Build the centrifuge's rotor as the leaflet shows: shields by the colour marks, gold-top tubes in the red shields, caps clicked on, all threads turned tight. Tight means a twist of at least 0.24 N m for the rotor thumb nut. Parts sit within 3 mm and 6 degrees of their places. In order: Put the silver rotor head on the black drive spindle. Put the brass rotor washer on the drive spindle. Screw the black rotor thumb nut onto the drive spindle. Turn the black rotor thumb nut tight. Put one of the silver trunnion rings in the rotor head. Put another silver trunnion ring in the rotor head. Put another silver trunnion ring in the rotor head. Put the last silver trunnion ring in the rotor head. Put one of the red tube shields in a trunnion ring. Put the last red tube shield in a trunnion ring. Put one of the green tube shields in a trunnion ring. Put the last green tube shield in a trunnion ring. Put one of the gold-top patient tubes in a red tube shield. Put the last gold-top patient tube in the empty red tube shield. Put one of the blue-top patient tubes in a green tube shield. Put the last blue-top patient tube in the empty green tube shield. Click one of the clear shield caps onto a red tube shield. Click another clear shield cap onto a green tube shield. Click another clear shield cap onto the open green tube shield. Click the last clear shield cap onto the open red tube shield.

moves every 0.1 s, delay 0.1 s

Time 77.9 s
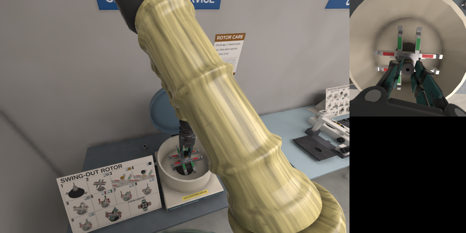C538 R518664376500600501600500502028e489499329

R497501498499500501517
hold
hold
hold
R501500499500494501500
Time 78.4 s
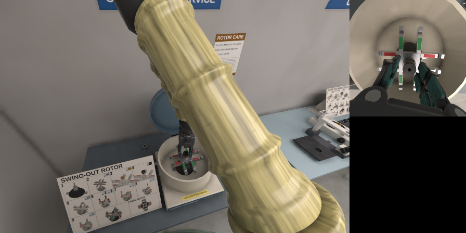C538 R517664375500600500600500502045e489499329

R500500499500474500500
R500500500501455500500
R500499500501448500500
R500499500500446500500
R499500499500445500500
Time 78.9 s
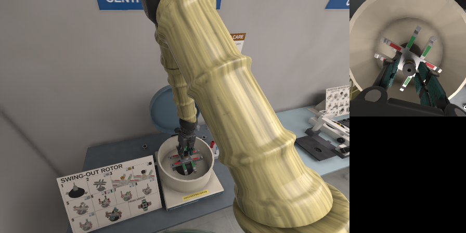C538 R517664375500600500584500555046e501495333

R499500500500446501500
R500499500500447501500
R501499500500446500500
R500500499501446500500
R499500500501446500500
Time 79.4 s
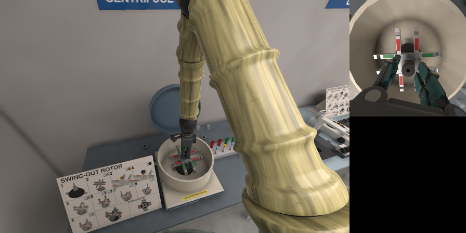C538 R517664375499600499506501600046e515492338

R500499500500446500500
R500499500500446500500
R500500500500446500500e524500507
R500500500500446500500
R501500500500446500500
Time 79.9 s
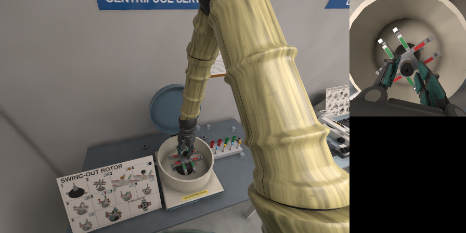C538 R517664375500600499417501556046e527492342

R500500500501447500500
R500499499501446500500
R500499499500446500500
R500500500500446500500
R500500501500447500500
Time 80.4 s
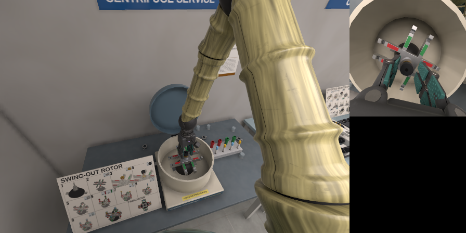C538 R517664375501600500409501458046e539492345

R500500501500446500500
R500499500500447500500
R500499500500447500500e540510509
R500500500500446500500
R500501500500446501500
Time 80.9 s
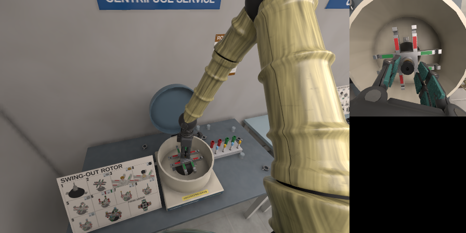C538 R517664375501600500489500401046e557496349

R500500500500447501500
R500499500501446500500e539518506
R500499500501451500500
R500500500500471500500
R499500500500491500500
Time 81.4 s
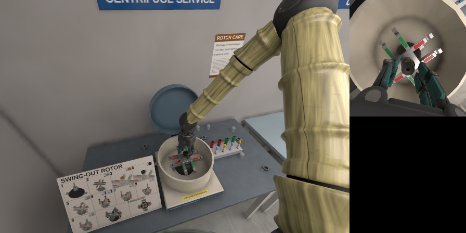C538 R517664375500600501584501445046e578505352

hold
hold
R500500499500501500471
hold
R500500500500500500500
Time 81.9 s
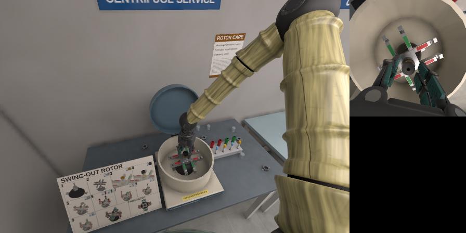C538 R517664375500600501588501452045e579506353

hold
R499499500500505500500
R499499500500525500500
R499499500500544500500e474486495
R499499500500552500500
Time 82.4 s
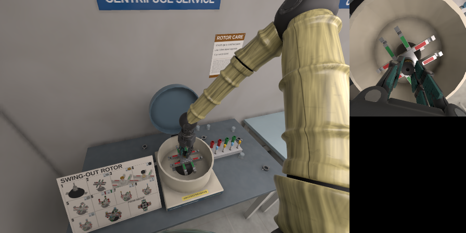C538 R517665375500600500584501446028e576505352

R499500499500553500500
R499500499500554500500
R499500499500554500500
R499500499499553500500
R499500499499553500500
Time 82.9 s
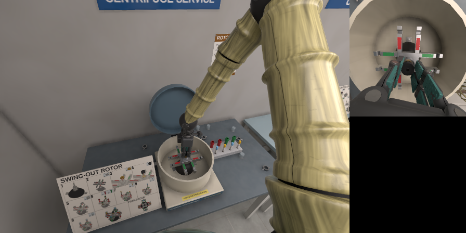C538 R517664375500600501502501400028e556496348

R499500499499554499500
R498500499499554500500
R498500498499553500500
R498500498499553500500
R498500498499554500500e483499496
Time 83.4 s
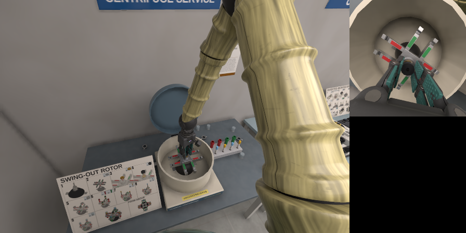C538 R517664375501600501411501454028e538492344

R498500498499553500500
R498500498499553501500
R498500498499554501500
R498500498499553501500
R497500498499553501500
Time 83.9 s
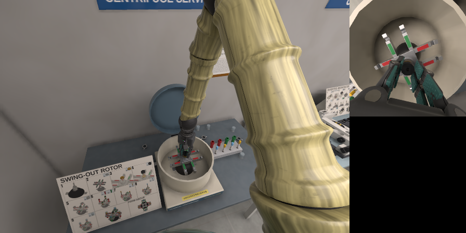C538 R517664376501600500414501551028e527491341

R497500498499553500500
R497500498499553500500
R497500498499553501500
R497500498499553501500
R497500498499553501500
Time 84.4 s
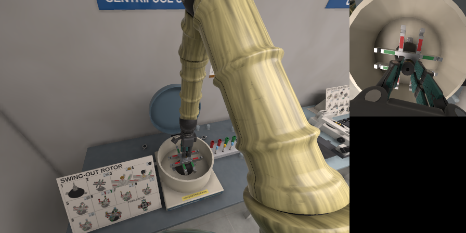C538 R517664376500600500498500600028e516492338

R497500498499551501500e478504494
R497500498499541501500
R497500498499531501500
R497500498499527501500e486504496
R497500498498526501500
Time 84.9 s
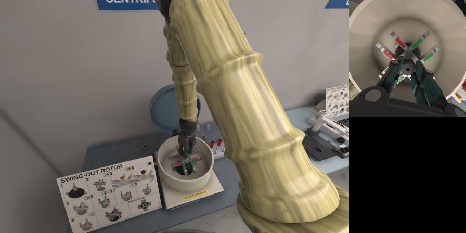C538 R518664376500600501569499573028e504494334

R496500498498527501500
R496500498499525501500
R496500498500515501500
hold
R497500498499502501500
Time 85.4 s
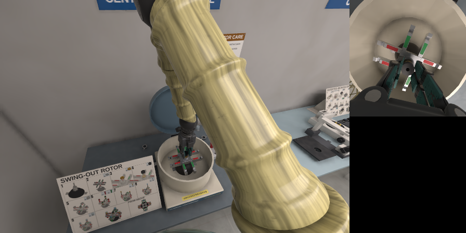C538 R518664376500600501594499535028e496496332

hold
hold
R496500498499506501500e502500501
R496500498499510501500e505499502
R496500498499512501500e507498503
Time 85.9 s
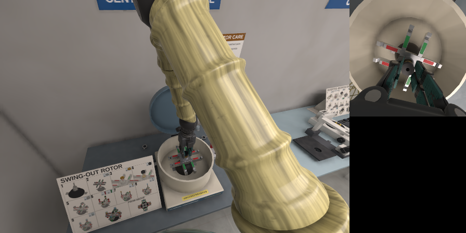C538 R517664376500600501595499531028e496496332

R497500498499513501500
R497500498499513501500
R496500498499512501500
R496500498500509501500
hold
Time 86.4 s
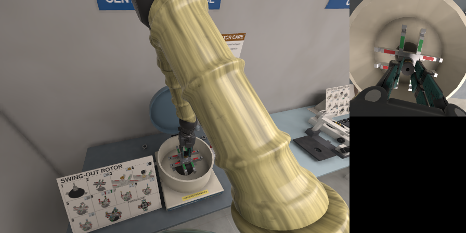C538 R517664376501600500599499513028e495497332

hold
R497500498499502501518
hold
hold
hold
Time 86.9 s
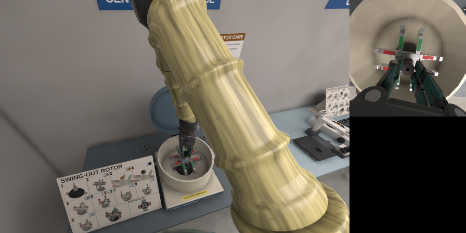C538 R518664376501600501599499510028e495497332

hold
hold
R500498499500501501511
R502486501500499501500
R505473503500495500500e505482484
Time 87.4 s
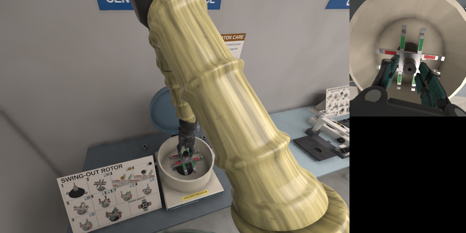C538 R517664375500600501600500509057e496496332

R511467508500489500500e518477486
R517468514501484500500e525478491
R522472519502482501500e527481495
R524475522502482501500e530483499
R526478522502482501500e533486502
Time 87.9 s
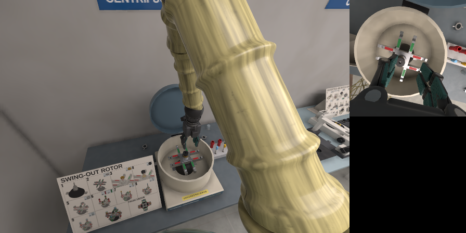C538 R524648381498600502595501530058e505485325

R528480522503482501500e537489504
R530485523503482501500e540492507
R531490525502482501500e542495511
R531494526502482501500e544499513
R531498526503482502500e546503515
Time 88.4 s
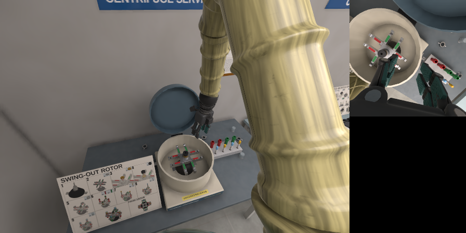C538 R539639394495600505579501561058e526480329

R530503526503482502500e546507517
R530507526502482502500
R528512526502483502500
R526516526502483502500
R523519526502482502500
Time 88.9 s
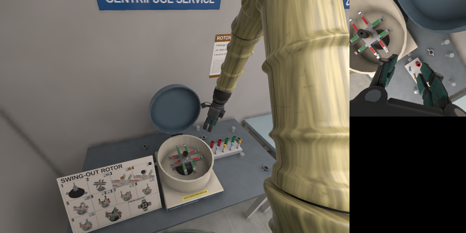C538 R556642408489599506554501584058e551485338

R521522526502482502500
R518524526502483503500
R516526525501483503500
R513528525501482503500
R508529526502482503500
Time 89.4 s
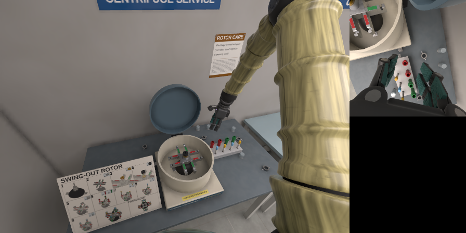C538 R567654422483598502523502597058e571500350

R505530525501483503500
R502531525501483502500
R498531525501482502500e515543519
R494531524501482503500e512543518
R492531522500482503500e505544518
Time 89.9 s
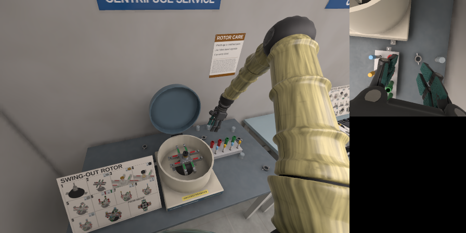C538 R570671436478598496489502599058e582522361

R488532521500482503500
R485533517500483503500
R485533512500484503500
R488532505501489502500
R491528501
